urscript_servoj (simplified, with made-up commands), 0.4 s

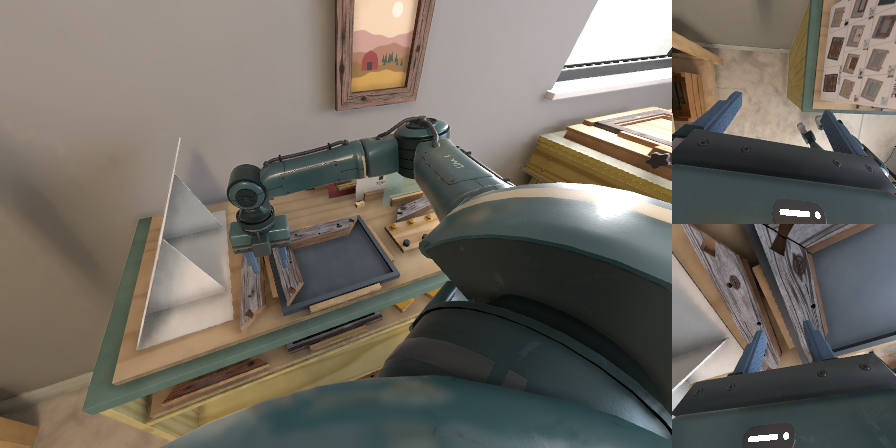R joints 82 48 -95 103 82 -81 88, 452 -212 71, -1 0 -100, -54 -84 1, 52. L joints 112 35 -80 59 96 -99 -6, 596 253 416, 29 -19 -94, -56 -83 -1, 110. Torso joints 449. Base. Head -45 42. Camera 89 -59 523, 52 -53 -67, -71 -71 0
right: servoj([1.4260, 0.8316, -1.6532, 1.7911, 1.4343, -1.4146, 1.5439])
right: rq_move(133)
left: servoj([1.9531, 0.6167, -1.3878, 1.0370, 1.6840, -1.7274, -0.1103])
left: rq_move(0)
set_torso([0.449])
set_base([0.000, 0.000, 0.0000])
set_head([-0.7863, 0.7344])

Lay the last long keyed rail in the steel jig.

right: servoj([1.4394, 0.6746, -1.6548, 1.6213, 1.4587, -1.4087, 1.4945])
left: servoj([1.9545, 0.6156, -1.3874, 1.0344, 1.6846, -1.7290, -0.1110])
set_torso([0.448])
set_base([0.000, 0.000, -0.0001])
set_head([-0.7841, 0.7340])
